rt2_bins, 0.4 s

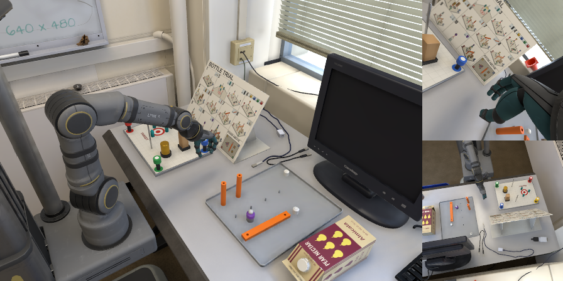R 445 54 868, 0 0 -100, 99 11 0, 30, tips 12 18 105, 20 61 105, 5 60 105. Base. Camera 18 -670 1541, 43 68 -60, 84 -54 -1

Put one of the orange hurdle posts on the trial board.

0 151 61 132 128 127 102 159 128 128 128 128 128 128 128 128 128 128 128 128
